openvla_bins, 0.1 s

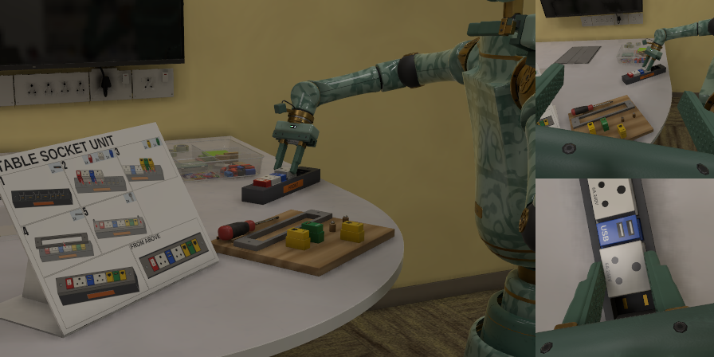R 47 -28 2206, -29 93 -23, -85 -13 52, 38. L 384 -229 1395, -53 -13 84, 82 18 54, 110. Base. Camera 545, 0 -97 -23

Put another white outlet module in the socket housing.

128 130 128 128 128 128 64 128 128 128 128 128 128 255 128 128 128
